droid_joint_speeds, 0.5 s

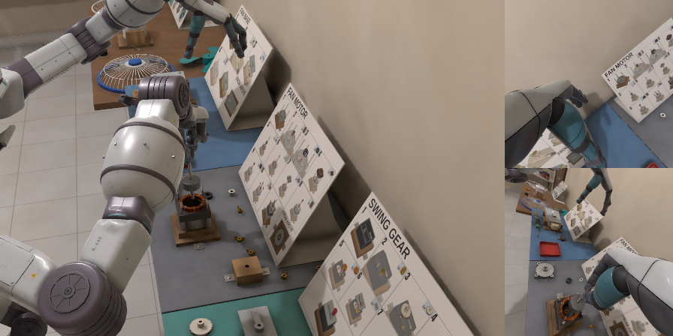R joints 120 39 -61 116 89 -75 17, 644 21 225, -4 8 -100, 50 87 5, 0, tips 21 47 153, 24 69 155, 9 55 79. L joints 119 66 -47 108 75 -97 34, 710 397 321, 0 0 -100, -100 0 0, 119, tips 22 14 152, 30 -130 154, 6 -130 154. Torso joints 290. Camera 737 -1275 1004, 3 84 -54, 100 -5 -2

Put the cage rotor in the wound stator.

[-0.14, 0.05, -0.01, 0.07, -0.08, 0.11, -0.03, 1.00, 0.000, 0.000, 0.000, 0.000, 0.000, 0.000, 0.000, 0.000, 0.000, 0.00, 0.00, 0.00, 0.00, 0.00, 0.00, 0.00, 0.00, 0.000, 0.000, 0.000, 0.000, 0.000, 0.000, 0.000, 0.000, 0.000, 0.000]
